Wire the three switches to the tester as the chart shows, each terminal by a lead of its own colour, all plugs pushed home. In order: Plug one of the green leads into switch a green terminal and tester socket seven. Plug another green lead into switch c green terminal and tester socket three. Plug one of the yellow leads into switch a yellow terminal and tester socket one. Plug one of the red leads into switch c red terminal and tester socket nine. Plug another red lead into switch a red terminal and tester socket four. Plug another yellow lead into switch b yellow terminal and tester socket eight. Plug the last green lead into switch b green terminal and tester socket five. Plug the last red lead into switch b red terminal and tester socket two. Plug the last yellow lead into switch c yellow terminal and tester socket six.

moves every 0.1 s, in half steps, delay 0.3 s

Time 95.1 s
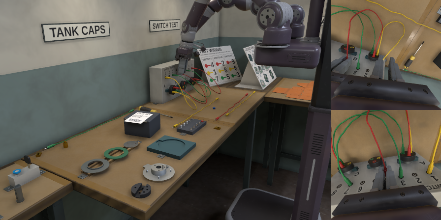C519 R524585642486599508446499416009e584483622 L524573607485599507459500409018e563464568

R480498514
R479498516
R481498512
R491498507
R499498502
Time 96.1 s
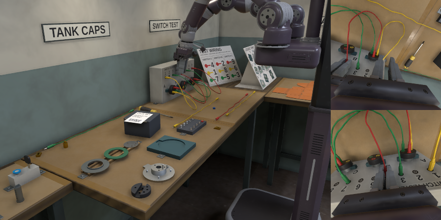C519 R522585644487599507446499416009e583486623 L524574607485599507459500409018e563464568

hold
hold
R504492498
R510468494500504500500 L504498498500496500500
R517448491500510500500 L501498494500492500500
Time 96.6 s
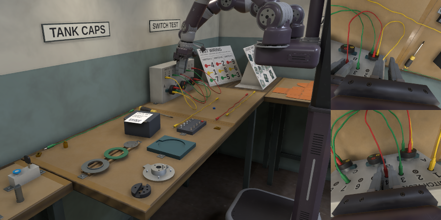C519 R522585644487599508446500416018e583485622 L524574607485599507459500409018e563464568

R528458488500520500500 L498502480502482501500
R538480487500530500500 L496506463502472501500
R540498487500536500500 L494510450500468500500
R542506488500536500500 L494512443500468500500
R544512489500536500500 L493514440499468502500
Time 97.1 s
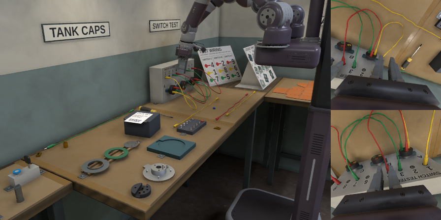C519 R528577642488599510434499425018e586475620 L523574603484599505472500404018e562464567

R544512489500536500500 L494514439499468502500
R547514488500536500500 L494514436500468500500
R547512488500536500500 L493512438500468500500
R547514488500536500500 L494514439498468499500
R547514488500536500500 L494512439498468499500
